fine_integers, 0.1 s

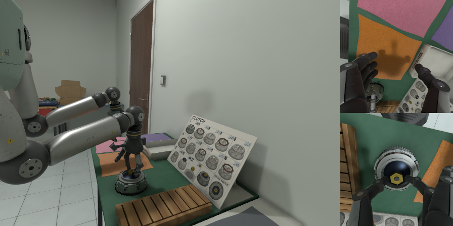R 485 -8 75, -1 0 -100, -26 96 0, 37, tips 0 -28 145, 23 100 131, 0 27 146, -23 102 130. L 502 277 134, 21 -1 -98, 94 28 20, 86, tips 0 52 145, 23 -50 146, 0 -51 146, -23 -51 147. Base. Camera 296 -658 458, 46 86 -19, 89 -46 7
48515,-782,7462,4161,-30998,27,3689,0,-2783,14497,2303,10039,13118,0,2677,14619,-2303,10231,12950,50177,27681,13444,17832,23675,1832,8606,0,5237,14494,2303,-5037,14646,0,-5139,14635,-2303,-5089,14665,0,0,0

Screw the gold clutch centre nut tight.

48472,-758,7484,4429,-30949,36,3297,0,-2383,14497,2303,10275,12891,0,2377,14619,-2303,10205,13001,50173,27668,13438,17834,23677,1834,8627,0,5343,14481,2303,-5005,14643,0,-5101,14638,-2303,-5126,14663,3,1,1
